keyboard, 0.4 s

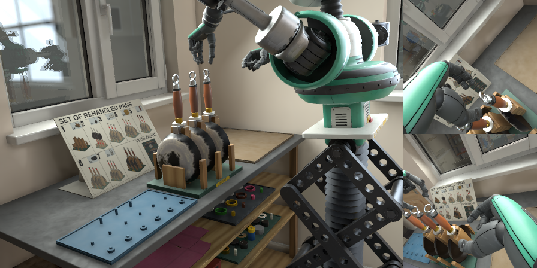R 187 107 1473, -50 47 -72, -82 0 57, 21, tips 14 22 125, 15 72 126, 6 43 74, -10 40 66, -22 39 59. L 9 69 1347, -1 100 -1, 64 0 -77, 44, tips 14 -17 124, 23 -76 126, 6 -76 125, -10 -40 66, -22 -39 60. Base. Camera 490, -1 25 97, 100 6 0

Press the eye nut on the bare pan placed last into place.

L> d3 w4
